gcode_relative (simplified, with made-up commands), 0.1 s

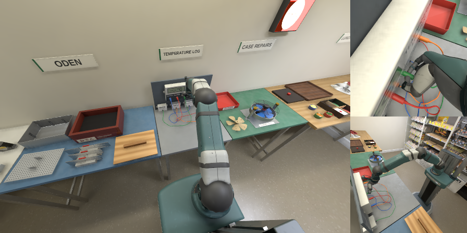R 789 -135 144, 46 51 -73, -1 -81 -58, 3, tips 17 34 106, 18 60 109, 7 45 63. Base. Camera 17 152 794, 65 -18 -74, -26 -97 0

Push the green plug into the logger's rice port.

G91 G1 X-0.3 Y0.4 Z-0.3 A0.0 B0.0 C0.0 S19.7
M100 (thumb) -0.5 -8.9 2.0
M100 (index) -1.5 10.7 -0.5
M100 (middle) 0.0 -0.5 2.9
